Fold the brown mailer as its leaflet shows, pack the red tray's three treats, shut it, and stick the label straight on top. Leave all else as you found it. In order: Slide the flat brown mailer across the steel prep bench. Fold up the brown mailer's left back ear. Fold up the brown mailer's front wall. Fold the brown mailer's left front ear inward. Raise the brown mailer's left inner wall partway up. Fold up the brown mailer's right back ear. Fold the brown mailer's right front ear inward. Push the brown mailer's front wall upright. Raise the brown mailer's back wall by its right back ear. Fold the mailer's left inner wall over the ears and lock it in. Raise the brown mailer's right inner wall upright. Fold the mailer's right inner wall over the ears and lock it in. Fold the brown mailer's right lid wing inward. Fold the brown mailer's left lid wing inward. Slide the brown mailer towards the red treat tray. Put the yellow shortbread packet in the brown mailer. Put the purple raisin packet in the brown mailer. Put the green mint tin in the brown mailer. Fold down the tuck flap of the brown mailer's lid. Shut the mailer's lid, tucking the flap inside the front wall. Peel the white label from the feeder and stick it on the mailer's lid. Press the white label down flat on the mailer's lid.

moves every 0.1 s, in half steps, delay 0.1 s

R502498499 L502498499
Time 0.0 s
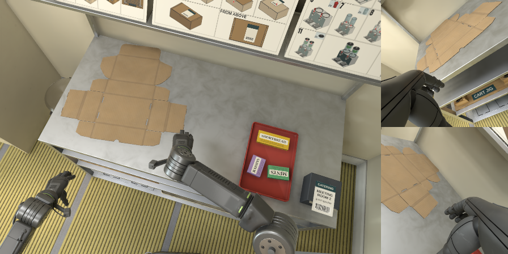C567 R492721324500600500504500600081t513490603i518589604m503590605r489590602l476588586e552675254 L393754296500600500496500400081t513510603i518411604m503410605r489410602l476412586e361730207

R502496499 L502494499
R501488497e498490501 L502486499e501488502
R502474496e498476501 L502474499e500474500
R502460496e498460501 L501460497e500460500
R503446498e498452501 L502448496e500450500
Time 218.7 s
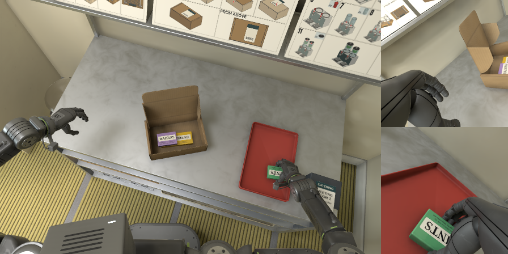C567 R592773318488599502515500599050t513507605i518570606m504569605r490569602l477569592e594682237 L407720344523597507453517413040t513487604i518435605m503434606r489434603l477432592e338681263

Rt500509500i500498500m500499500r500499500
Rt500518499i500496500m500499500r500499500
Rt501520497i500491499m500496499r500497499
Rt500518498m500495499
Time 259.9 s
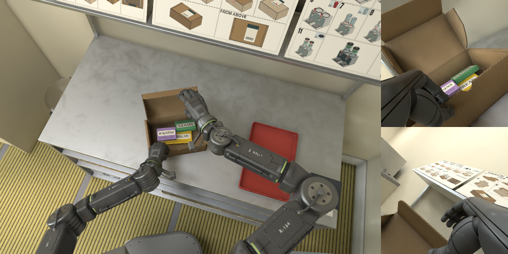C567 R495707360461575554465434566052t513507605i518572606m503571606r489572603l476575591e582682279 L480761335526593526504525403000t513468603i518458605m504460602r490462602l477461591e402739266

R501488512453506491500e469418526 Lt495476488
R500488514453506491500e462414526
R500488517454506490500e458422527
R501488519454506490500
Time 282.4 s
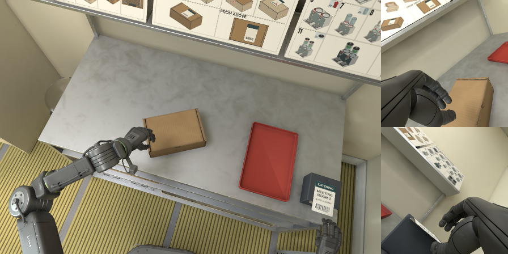C567 R620755268527553580517415551026t513520604i517559606m504559605r490559602l477561592e570746156 L467723331530595511453524415011t513472605i518449605m503449605r489449602l477447592e380720280

hold
hold
hold
R506508515502498499500
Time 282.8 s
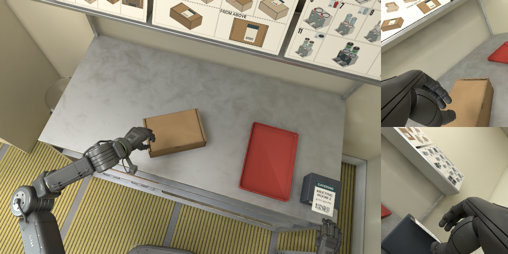C567 R620755268527553580517415550026t513520604i517559606m504559605r490559602l477561592e571748155 L467723331530595511453524415011t513472605i518449605m503449605r489449602l477447592e380721281

R511516534
R516518545
R517514546500498500500
R513506544
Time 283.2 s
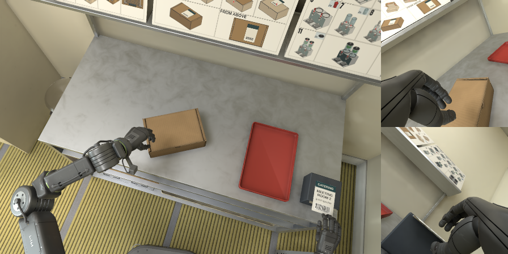C567 R622758273527553581517415550026t513520604i517559606m504559605r490559602l477561592e573750159 L467723331530595511453524415011t513472605i518449605m503449605r489449602l477447592e380721281

R512502538
R506498527
L497500499
hold
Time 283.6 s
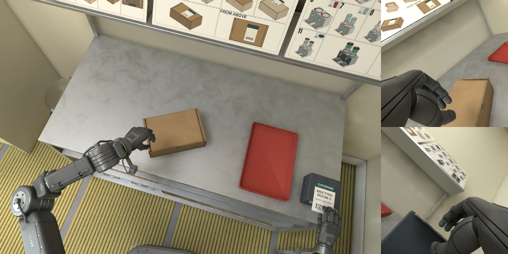C567 R624758279526553581516415550026t513520604i517559606m504559605r490559602l477561592e577751165 L467723331530595511453524415011t513472605i518449605m503449605r489449602l477447592e380721281

Rt500502500i500496499m500498500r500497500l500498500
Rt500504500i500494499m500496500r500495500l500495500
Ri500495500r500495500
Rt500504500i500496500m500496500r500494500l500495500
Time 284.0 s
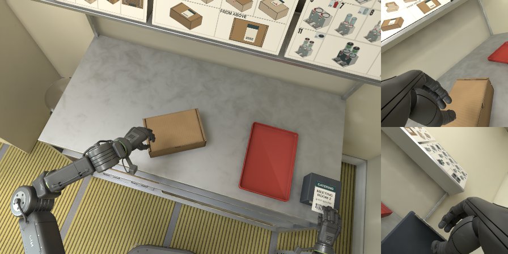C567 R624758279526553581516415550020t513523604i517554605m504557605r490556602l477558592e577751166 L467723331530595511453524415011t513472605i518449605m503449605r489449602l477447592e380721280

Rt500503500i500496500m500496500r500494500l500495500
R499498498t500503500i500495500m500496500r500494500l500495500
Rt500503500m500496500r500494500l500495500
Rt500504500i500496500m500496500r500494500l500495500
